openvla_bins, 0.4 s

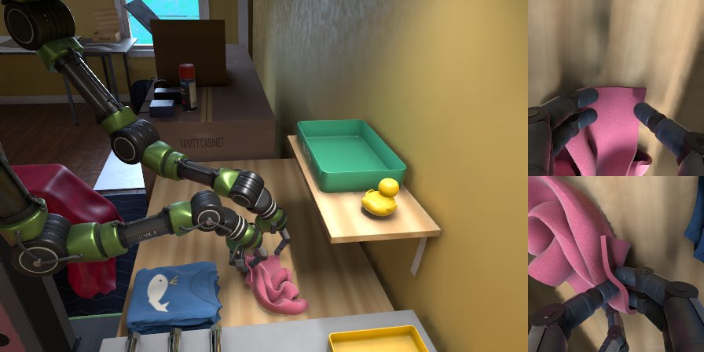R -39 238 968, 10 73 67, -100 7 7, 0, tips 0 -5 141, 12 7 144, -12 8 144. L 13 223 1065, -5 86 52, 98 -4 17, 35, tips 0 27 146, 12 -26 147, -12 -26 147. Base. Camera 776, 2 -86 -51

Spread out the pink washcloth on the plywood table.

128 128 128 128 128 128 0 128 128 128 128 128 128 128 128 128 127 139 134 128 126 127 72 128 128 128 128 128 128 128 128 128 128 128 128
